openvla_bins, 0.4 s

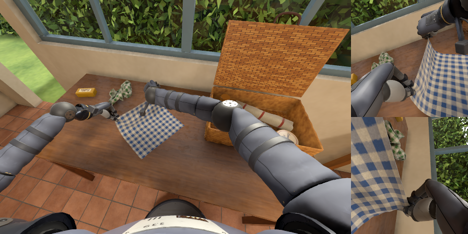R -109 -137 779, 37 0 93, -76 -57 30, 0, tips 15 41 124, 21 51 126, 4 49 126, -12 47 122, -28 49 109. L -294 8 666, 35 57 74, -14 82 -56, 0, tips 15 -42 125, 21 -52 126, 3 -48 126, -13 -47 122, -28 -49 109. Base. Head 0 52. Camera 665, 0 -62 -79

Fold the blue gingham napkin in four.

142 141 120 126 126 133 0 128 128 128 128 128 128 128 128 128 128 128 128 128 128 128 140 139 121 132 128 128 0 128 128 128 128 128 128 128 128 128 128 128 128 128 128 128 128 128 128 128 128
